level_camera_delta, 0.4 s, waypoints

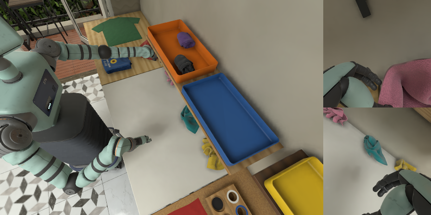R -100 793 250, -6 99 16, 94 0 33, 44, tips 12 11 105, 18 68 106, 3 68 106. L 47 868 924, 42 89 -19, -73 21 -64, 40, tips 13 -13 104, 18 -65 105, 3 -65 105. Base. Camera 1696, 1 86 51, 100 -1 0

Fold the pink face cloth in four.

R500500500500500500500t500500500i500500500m500499500 L506513496499500501499t500500500i500500500m500501500 B500500500
